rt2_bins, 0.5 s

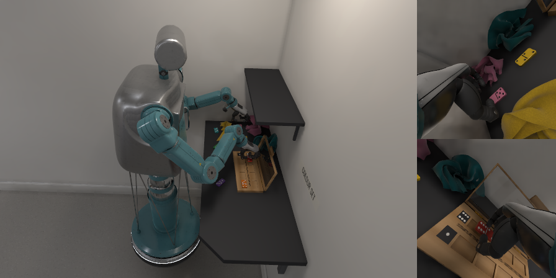R 483 44 31, 0 -1 -100, 100 4 0, 11, tips 17 28 106, 18 64 108, 6 44 64. L 457 386 42, 0 10 -99, -100 4 0, 23, tips 16 -20 106, 17 -72 107, 6 -44 74. Base. Camera 262 -981 961, 0 79 -61, 100 2 3

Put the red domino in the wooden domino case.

0 131 136 118 128 128 125 236 128 128 128 128 128 128 128 128 128 128 128 128 128 128 128 195 128 128 128 128 128 128 128 128 128 128 128 128
